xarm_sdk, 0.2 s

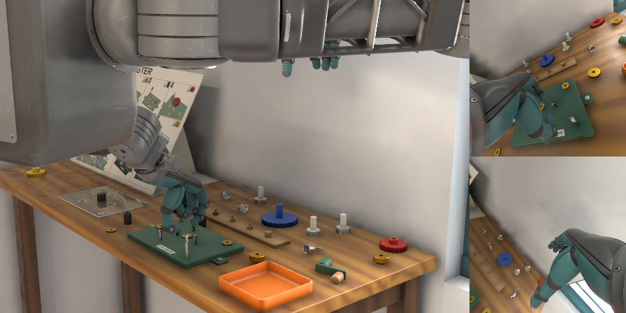R 514 -129 1134, 0 0 -100, 100 0 0, 96, tips 15 -12 123, 21 106 124, 4 106 125, -13 107 122. L 391 39 841, 0 0 -100, -100 5 0, 17, tips 17 -24 107, 17 -69 108, 6 -44 74, -10 -40 67. Base. Camera -546 -700 1278, 80 54 -24, 56 -83 -1
right.set_servo_cartesian([513.9, -129.4, 1133.8, 180.0, 0.0, 90.0])
right.set_gripper_position(850)
right.move_thumb(14.9, -12.0, 123.1)
right.move_index(21.1, 105.6, 124.2)
right.move_middle(3.9, 106.3, 125.3)
right.move_ring(-12.5, 106.7, 121.6)
left.set_servo_cartesian([390.7, 38.6, 840.9, -179.8, -0.2, -92.7])
left.set_gripper_position(154)
left.move_thumb(16.6, -24.1, 106.6)
left.move_index(16.9, -69.4, 107.8)
left.move_middle(6.2, -43.6, 74.2)
left.move_ring(-10.0, -40.2, 66.6)
base.move(0.0, 0.0, 0.0)

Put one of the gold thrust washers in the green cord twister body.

right.set_servo_cartesian([514.0, -129.6, 1134.0, 180.0, 0.0, 90.0])
left.set_servo_cartesian([419.1, 10.6, 840.9, -179.8, -0.2, -100.7])
left.set_gripper_position(153)
left.move_thumb(16.6, -24.3, 106.4)
left.move_index(16.9, -69.6, 107.9)
left.move_middle(6.2, -43.6, 74.5)
left.move_ring(-10.0, -40.2, 66.8)
base.move(0.0, 0.1, 0.0)
